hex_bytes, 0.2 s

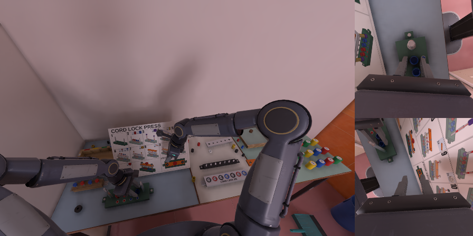R -47 575 378, -34 94 2, 8 1 100, 32. L -208 694 260, 34 94 -3, -8 0 -100, 31. Base. Camera 735, 0 64 77, 100 0 0

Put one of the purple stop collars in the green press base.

6838017377FB7E081AA7B7D47AE645800800800B6B800800800
